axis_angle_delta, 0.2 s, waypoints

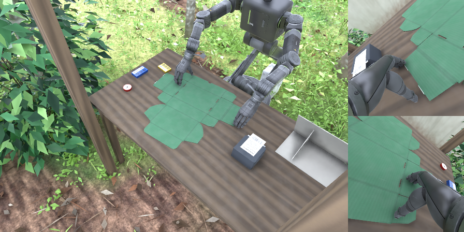R 728 -69 825, -10 8 -99, 100 1 -10, 96, tips 15 -12 123, 21 106 124, 4 106 125, -13 107 122, -27 103 103. L 726 375 823, -10 -9 -99, -99 0 10, 96, tips 15 12 123, 21 -106 124, 4 -105 125, -13 -107 122, -28 -104 102. Base. Camera 1599 752 1898, -43 -47 -77, -73 69 -1

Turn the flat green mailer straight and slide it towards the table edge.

right position: 0.2 0.1 -0.1; rotation: 0.43 0.90 -0.08 0.5; thumb: 0.0 0.1 0.0; index: 0.0 0.0 0.1; middle: 0.0 0.0 0.0; ring: 0.0 -0.1 0.0; little: 0.0 0.0 0.0
left position: 0.1 0.0 0.0; rotation: -0.50 0.67 0.55 0.3; thumb: 0.0 0.0 0.0; middle: 0.0 -0.1 0.0
base: -2.4 -1.7 1.9
